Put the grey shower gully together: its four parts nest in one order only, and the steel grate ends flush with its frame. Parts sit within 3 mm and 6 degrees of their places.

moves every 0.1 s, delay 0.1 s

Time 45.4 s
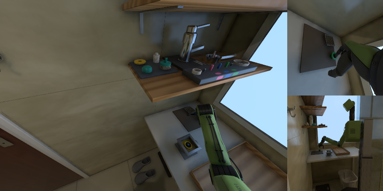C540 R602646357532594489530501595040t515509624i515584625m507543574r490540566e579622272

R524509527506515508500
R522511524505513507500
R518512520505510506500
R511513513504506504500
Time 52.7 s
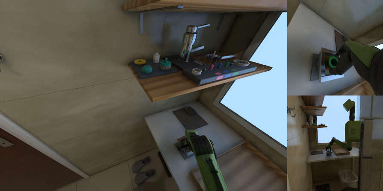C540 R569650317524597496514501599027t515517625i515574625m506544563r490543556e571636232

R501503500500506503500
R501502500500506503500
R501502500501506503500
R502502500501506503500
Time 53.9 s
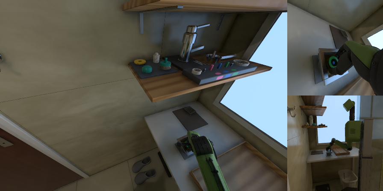C540 R570654317513599495533501594027t515517625i515574625m506545563r490543556e573636230

Rt500498500i500502500m500499501
Rt500497500i500503500
hold
Ri500502500
Rm500500505r500498505
Rt500501500m500500506r500499505
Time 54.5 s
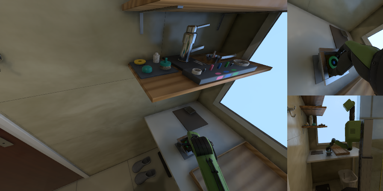C540 R570654317513599495533500594032t515514625i515578625m506544564r490543556e573636230

Rm500500506r500500507
Rm500500506r500499506
hold
Rm500500503r500499503
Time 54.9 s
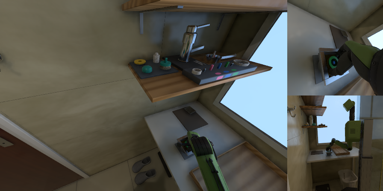C540 R570654317513599495533500594032t515515625i515579625m506544571r490542563e573636230

R500498500
R500490500500502500500m500500501
R500481501500503500500
R501478504500503500500
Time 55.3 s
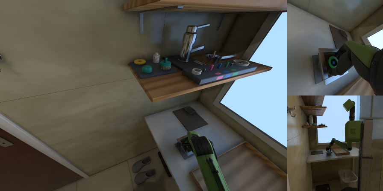C540 R570653317512599495534500594031t515515625i515579625m506544574r490540566e573635231

R503481508499502499500t500496500i500504500
R508486520499501498500t500488500i500513500
R514491532499499496500t500480500i500520500
R518496543498498496500
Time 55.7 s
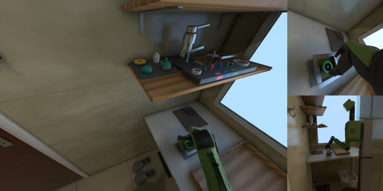C540 R572645321514599494537500593038t515511625i515583626m506544574r490541566e574635240

R521499548498498496500
R522501549500500498500
R522503549501503501500
R522504548503508504500
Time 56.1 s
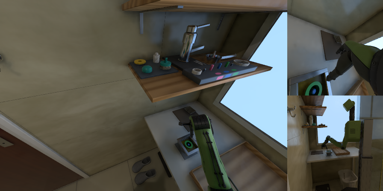C540 R579644337518598492535501594062t515495625i515599625m506544574r490541566e573631257

R522504546504512506500
R521505540505515508500
R518505534506516509500
R516505529507516509500
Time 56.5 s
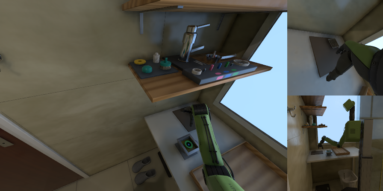C540 R589646359509599494549501587062t515494625i515599625m506544574r490541566e573625272

R514504526508515508500
R514504524508515508500
R513505524509515508500
R513505524510514508500
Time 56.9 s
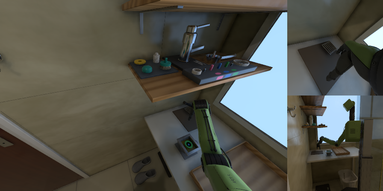C540 R594648371496600503567501574062t515494625i515599625m506544574r490541566e573619280

R513506523510513508500
R513506523511513508500
R513507524512512508500
R514509527513511508500
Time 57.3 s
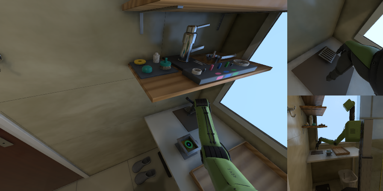C540 R599650381487598517579500561062t515494625i515599625m506544574r490541566e573615285

R515511528513510507500
R513512524511507506500
R510512517508504504500
R506511509505502502500
